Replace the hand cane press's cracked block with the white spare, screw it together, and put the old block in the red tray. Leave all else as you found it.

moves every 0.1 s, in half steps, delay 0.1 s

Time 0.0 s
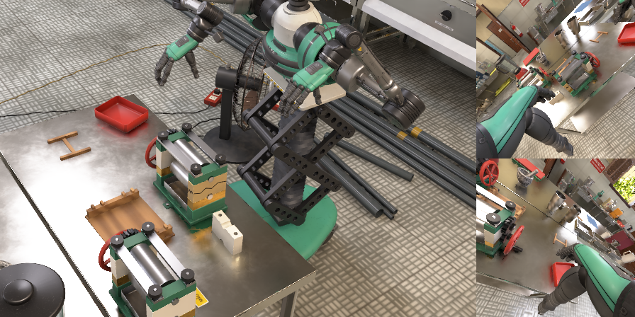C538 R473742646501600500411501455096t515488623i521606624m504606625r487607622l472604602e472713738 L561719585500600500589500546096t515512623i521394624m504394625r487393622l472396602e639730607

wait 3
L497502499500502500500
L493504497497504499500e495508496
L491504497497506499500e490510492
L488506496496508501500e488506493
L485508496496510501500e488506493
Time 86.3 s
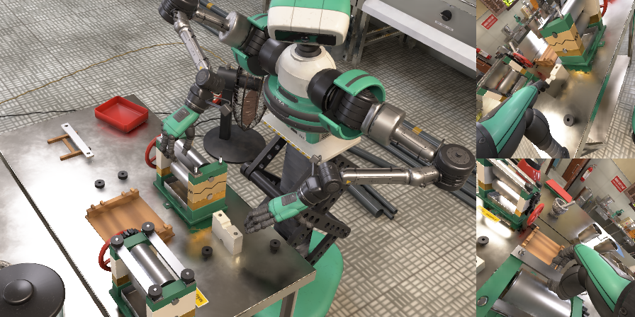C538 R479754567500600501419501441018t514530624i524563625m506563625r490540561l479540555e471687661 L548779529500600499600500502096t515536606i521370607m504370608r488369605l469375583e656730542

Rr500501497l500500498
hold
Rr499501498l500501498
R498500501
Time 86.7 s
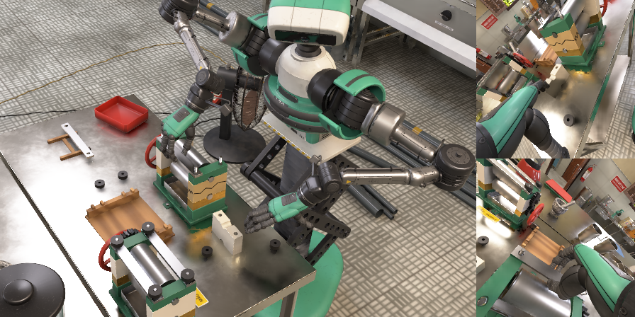C538 R479754567500600501419501441018t514530624i524563625m506563625r490541558l479540553e471687661 L548779529500600499600500502096t515536606i521370607m504370608r488369605l469375583e656730542

R497502499
Rr500501499l500501499
hold
hold
R500498500 L492480503500496500500t500495505i500506505m500506505r500506505l502505506
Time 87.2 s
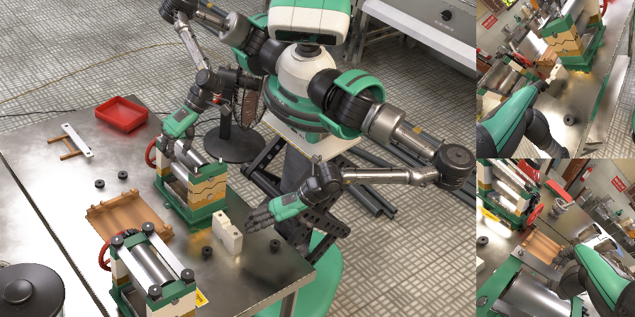C538 R479754567500600501419501441018t514530624i524563625m506563625r490542556l478542551e471688661 L548779529500600499600500502096t515536606i521370607m504370608r488369605l469375583e656730542

R500492500 L484458508500492500500t500489509i500512509m500511509r500512509l503510510
R500478500 L477432515500490500500t500488509i500513510m500512510r500513510l503511511
R500464500 L470414520500486500500t500491506i500505504m500505504r500505504l501503503
R500456500 L467400522500484500500t500495503i500504503m500505503r500504503l500503503
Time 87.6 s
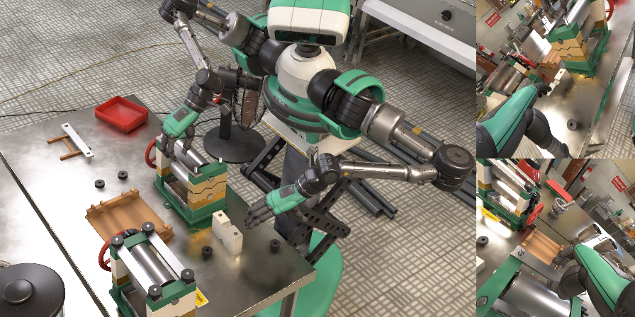C538 R479752567500600501419501441018t514530624i524563625m506563625r490542556l478542551e471687662 L545769531500600499600500508096t515526615i521382616m504381618r488381614l472385594e653728538

R500456500 L463396524500484500500t500502499i500501500m500501500
R497452502 L455400530500482500500t500507495i500502501m500502501l500501501
R492450506 L445410536503482501500t500501499i500501501m500501501l500501500
R466460520e499490534 L428436547503482501500t500498501
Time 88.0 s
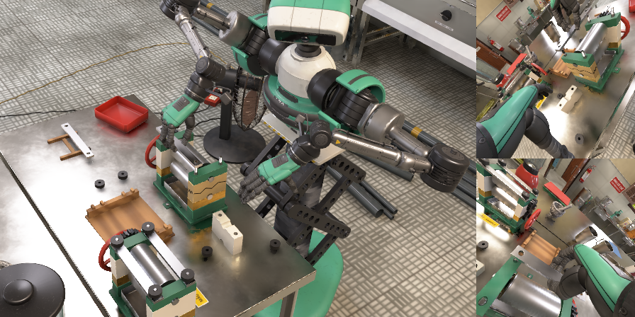C538 R478741568500600501419501441018t514530624i524563625m506563625r490542556l478542551e472684664 L536747538500600499598500522096t515527614i521384618m504383619r488384616l472387596e641720528

R437472535e491502552 L415462556500480500500e393424451
R414486547e484514566 L407482562500482500500t500497502l500499500
R402494555e481524570 L405492563500482500500t500495502i500504502m500502501
R398498556e485526568 L403498564500482500500t500500501i500501500m500501500
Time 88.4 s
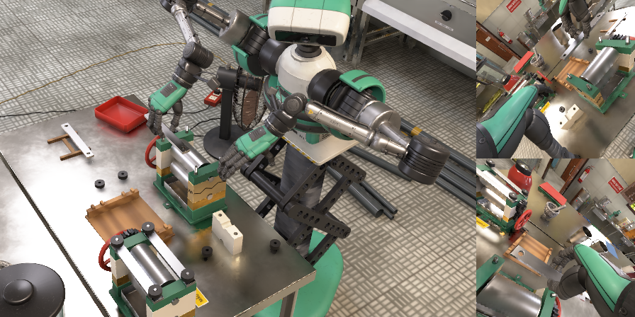C538 R465738575500600501419501441018t514530624i524563625m506563625r490542556l478542551e469686676 L520742548501600500594499533096t515523617i521385619m504384620r488384616l472386595e618704520

R399498555e489528563 L407502562498482501500t500500501i500499500
R401498553e491528556 L421520555499484503500t500501500i500498499m500499500
R402498555e494528552 L438540544501484502500
R402506555e497524545 L466560525
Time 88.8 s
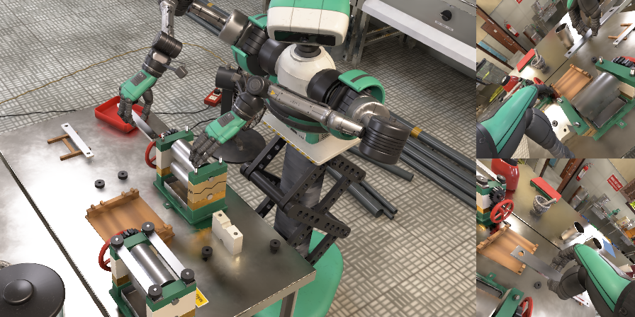C538 R444738586501600501419501441018t514530624i524563625m506563625r490542556l478542551e467692688 L503745560501600500590499544096t515522618i521385619m504384620r488384616l472386596e594695521

R406520553 L488570508498496501500
R411538550 L502560499
R417552545 L504542499
R419564544 L502520499
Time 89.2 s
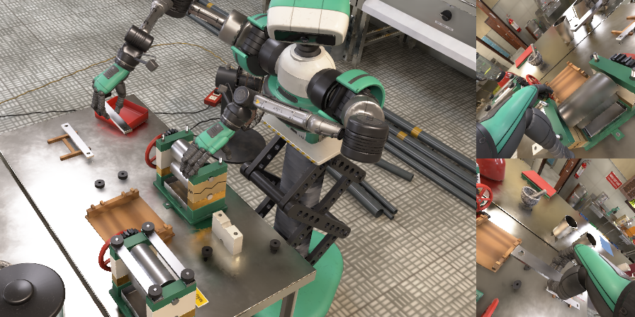C538 R425744597501600501419501441018t514530624i524563625m506563625r490542556l478542551e466699695 L500757562501600500588499547096t515522618i521385619m504384620r488384616l472386596e589698520

R421568543
R423570544498502501500e495528511
R425570542e495522503
R426570540 L503500501
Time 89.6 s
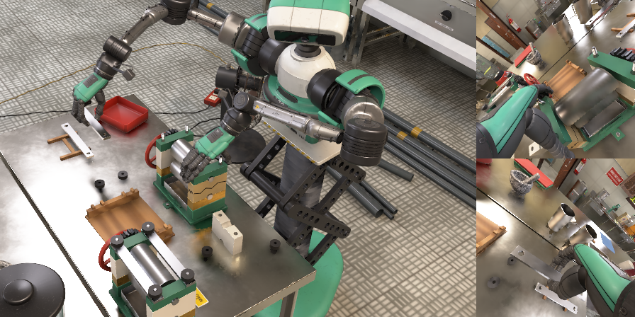C538 R407761607501600501419501441018t514530624i524563625m506563625r490542556l478542551e465705697 L500759562501600500588500547096t515522618i521385619m504384620r488384616l472386596e589699520

R426572540
R424570541
R425570542
R430568539
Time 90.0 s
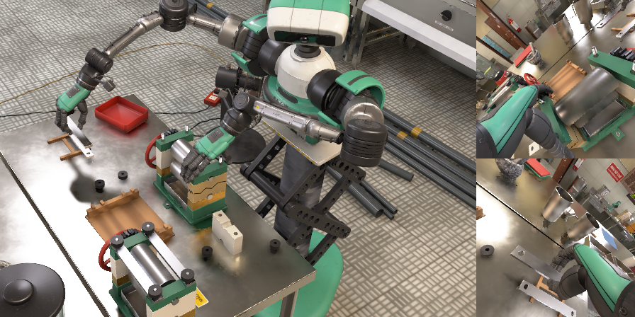C538 R393774615501600501419501441018t514530624i524563625m506563625r490542556l478542551e463713695 L500759562501600500588500547096t515522618i521385619m504384620r488384616l472386596e589699520

R440564533
R460554519
R481542508
R496522501
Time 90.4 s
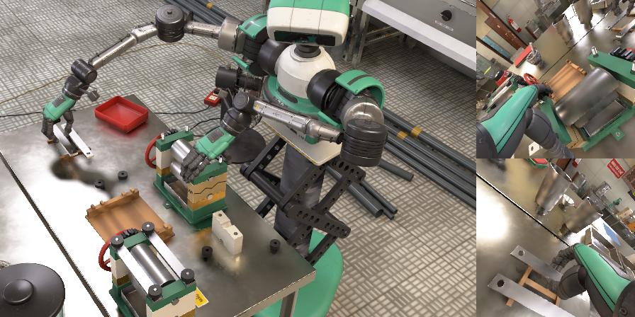C538 R382787621501600501419501441018t514530624i524563625m506563625r490542556l478542551e462719691 L500759562501600500588500547096t515522618i521385619m504384620r488384616l472386596e589699520

hold
hold
Rt502526491r500501500
hold
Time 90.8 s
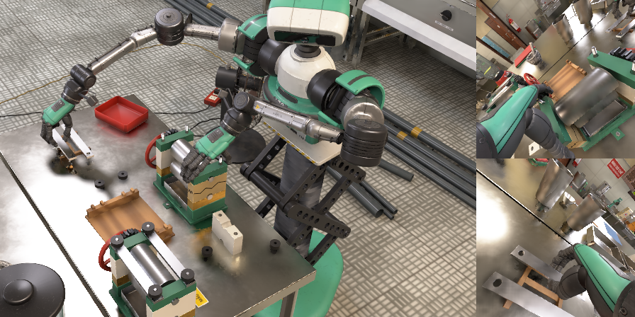C538 R382789621500600501419501441018t514530624i524563625m506563625r490542556l478542551e462720690 L500759562501600500588500547096t515522618i521385619m504384620r488384616l472386596e589699520

hold
R503496501
hold
hold
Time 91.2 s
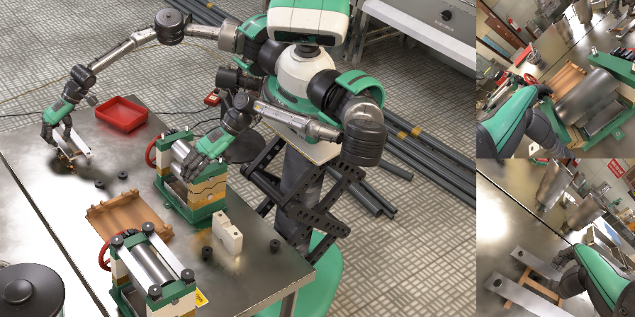C538 R382789621500600501419501441018t514530624i524563625m506563625r490543556l478542551e462719691 L500759562501600500588500547096t515522618i521385619m504384620r488384616l472386596e589699520

R502496499
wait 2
R502506499503502501500 Lt500494503i500505504m500506504r500505503l500505504
R502514499503504501500e498498489 Lt500489505i500511506m500512505r500511505l500510507
R502518499e499500491 Lt500487506i500514506m500513504r500512505l500510507
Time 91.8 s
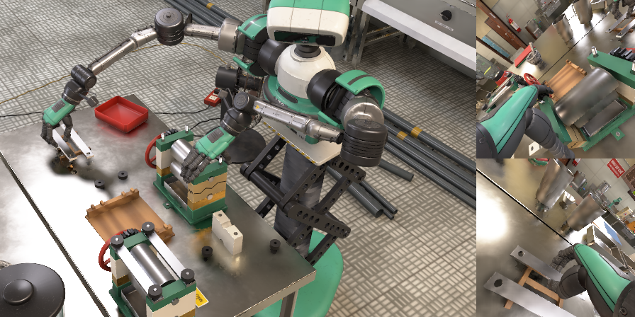C538 R382791621500600502418501443018t514530624i524563625m506563625r490543556l478542551e462719690 L500759562501600500588500547096t515515622i521392623m504390624r488392620l472394601e589699520

R500514500e498504494 Lt500489504i500514503m500501500r500511503l501510506
Re501500497 Lt500496501i500501500m500501500r500503501l500502501
Lt500484503i500502501m500505501r500503501
Lt499474503i500507502m501510501r501506502l500498499
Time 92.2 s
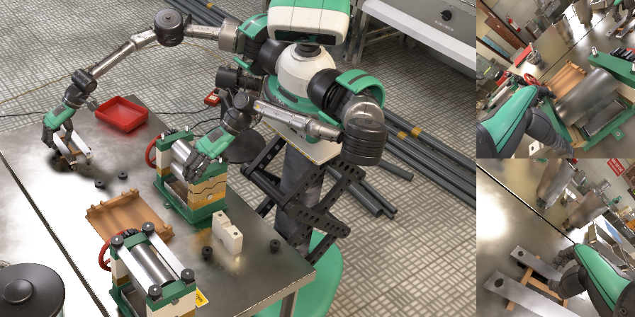C538 R382793621500600502418501443018t514530624i524563625m506563625r490543556l478542551e462719689 L500759562501600500588499547096t516513622i521398625m504390623r487392621l472400605e589699520

Lt499474503i499511503m501511502r501502501
Lt499474503i499516501m501521502r501504501l500499500
Lt498472504m501523503r501507502l500505502
Lt498471504m501524503r501508502l500506503
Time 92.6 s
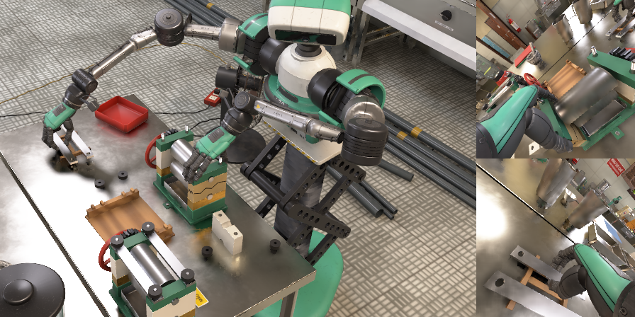C538 R382793621500600502418501443018t514530624i524563625m506564625r490543556l478542551e462719689 L500759562501600500588500547093t516509623i520413627m503389623r487390620l472401605e589699520

R500498500 Li500504500
Lm501522502r501506502
Lt498468504
hold
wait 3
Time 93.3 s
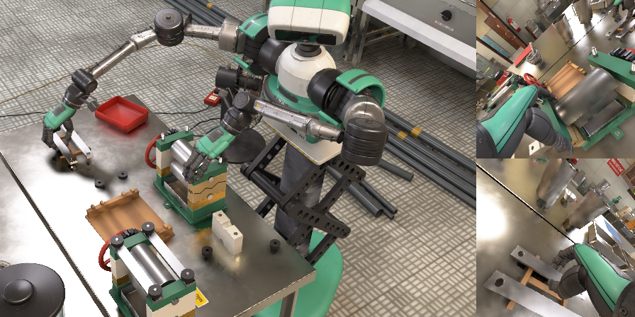C538 R382793621500600502418501443018t514530624i524563625m506563625r490543556l478542551e462720689 L500759562501600500588499547095t515511623i520413627m503389624r487390620l472405607e589699520

R500500500 Lt497469504r501508502
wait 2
Rt503520493i498490497m500491496 L500498500
Rt501507498i499497499m500497499 L503492501500502500500
Rt500499500i500501500m500501500 L501476502t496469504r501507502
R500500500t500499500m500501500 L501456502
Rt500499500i500502500m500502500 L500440500
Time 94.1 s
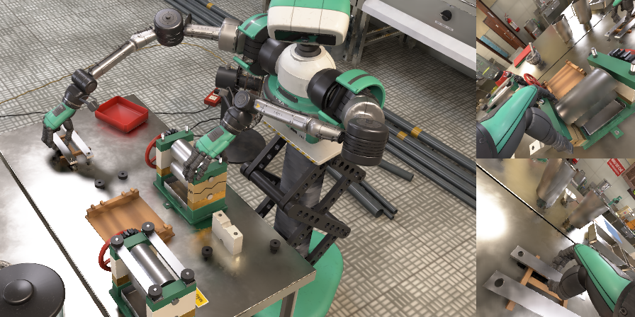C538 R382793621500600502418501443022t514528624i523564625m506565625r490543556l478542551e462720689 L500756562501600500589499546094t515510624i520414627m503388624r487390620l472405607e590698520

R500496500t500499500i500502500m500502500 L500436500t495471503i500502500m502523502
R502478499t500495500i500506500m500505500r500499501l500499501 L500434500501500502500
R508454497t501493500i500506500m500506500r500499504l500500503 L501434497e509474511
R529432493t501495500l500499503 L507436486
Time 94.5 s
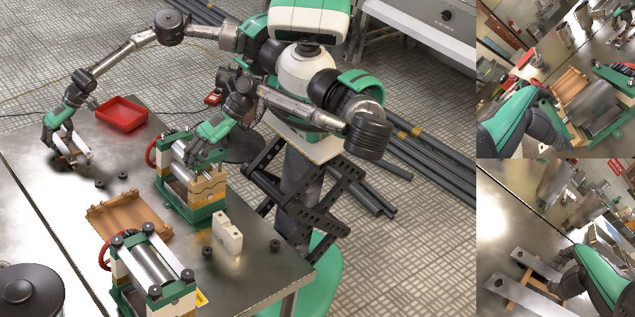C538 R383789621500600502418501443032t514523624i523570625m506570625r490542558l478541552e462718690 L500742562500600500589499546092t514509624i520417627m504388623r487389620l472405607e592694522

R552422485500498500500t501498500r500499507l501498506 L516442470
R569416478500496500500i500501500r500499505 L530462440
R579416474500496500500r500499505l500500503 L538486412
R582418472500496500500r500500502l500500502e515466533 L544508399
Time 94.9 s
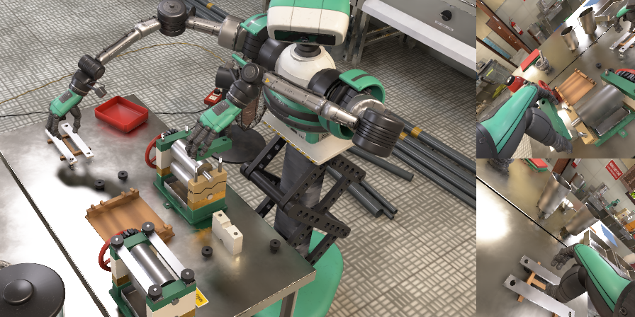C538 R393775617500600501419500442036t515521624i523572625m506572625r490541564l479539558e464711698 L504734553500600500589500546092t514509624i520417627m504388623r487389620l472405607e602696520

R583418474499496498500e515468526 L544520399t496473503m501524502r502509502
R583418474501494497500e513470520 L540540411
R583422476e510474512 L536566424
R581418473502496499500e509474506 L527582436
